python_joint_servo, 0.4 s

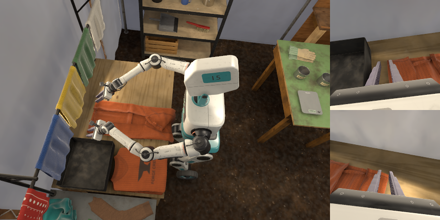R joints 86 20 -111 54 -110 34 50, 766 -162 842, 66 11 -74, 8 -99 -7, 29. L joints 68 11 -67 48 -139 51 39, 769 111 840, 66 -9 -74, -6 -100 7, 30. Torso joints 338. Base. Camera 286 632 2304, -2 -46 -89, -100 -7 6
right.servo_j([1.500, 0.343, -1.933, 0.944, -1.913, 0.591, 0.865])
right.gripper.move(0.029)
left.servo_j([1.182, 0.194, -1.175, 0.836, -2.429, 0.886, 0.675])
left.gripper.move(0.030)
torso.move(0.338)
base.move(0.000, 0.000, 0.000)

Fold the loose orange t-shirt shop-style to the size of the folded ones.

right.servo_j([1.500, 0.357, -1.936, 0.961, -1.923, 0.588, 0.875])
left.servo_j([1.189, 0.195, -1.176, 0.860, -2.438, 0.905, 0.694])
